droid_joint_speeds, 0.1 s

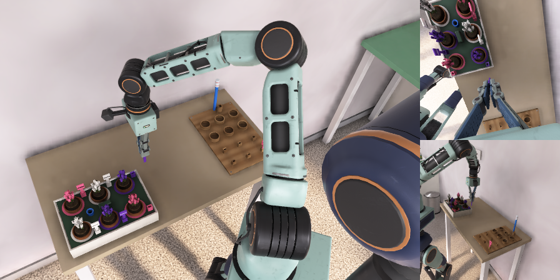R joints -102 -49 -113 107 -51 62 -36, 435 -237 164, 0 0 -100, 72 -69 0, 3. Torso joints 389. Base. Camera 117 355 1018, 13 -63 -77, -96 -28 7

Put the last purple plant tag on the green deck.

[-0.35, -0.12, -0.12, -0.11, -0.08, -0.03, 0.23, 1.00, 0.000, 0.000, 0.000, 0.00]
